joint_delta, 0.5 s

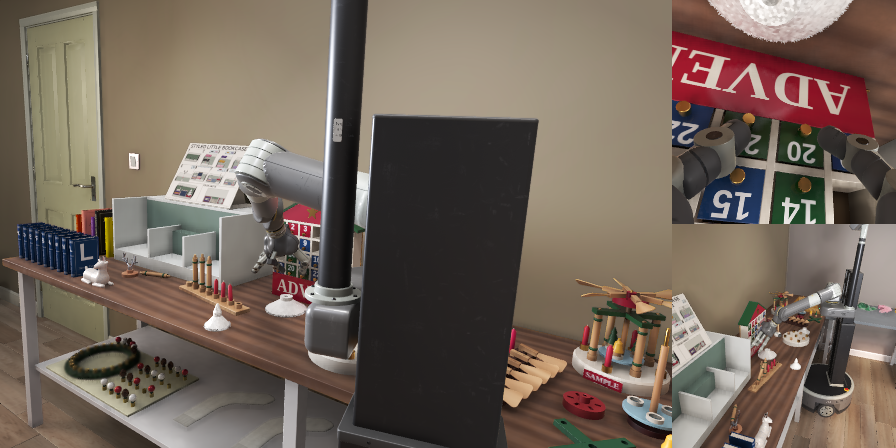R joints -83 76 -61 73 -127 -44 138, 638 504 120, 58 -8 -81, 6 100 -5, 53, tips 0 -39 176, 30 124 157, 0 38 178, -30 125 157. Torso joints 795. Base. Camera -684 -16 517, 95 27 -16, 28 -96 5

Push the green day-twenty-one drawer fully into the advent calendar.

R439397539654489600336508t500495500i500500500m500503500r500500500 T501 B500500500
